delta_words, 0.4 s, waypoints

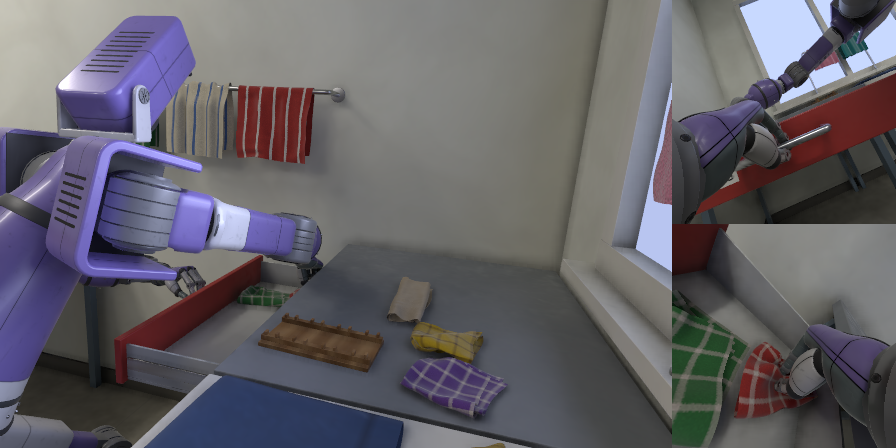R -44 476 1207, 20 98 -4, 27 -2 96, 0, tips 14 33 124, 17 51 126, 6 45 63, -10 43 56. L -346 459 1066, 64 62 -46, -62 77 17, 0, tips 14 -44 123, 21 -55 125, 4 -50 123, -12 -48 120. Base. Camera 1157, 1 21 98, 100 -6 0

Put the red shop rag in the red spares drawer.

R left 7 down 1 away 3 tipaway 1 tipleft 3t505529487i506470484m500500501r500500500 L left 1 up 2 tipaway 0t501483492i500508497m500501500r500500500 B500500500
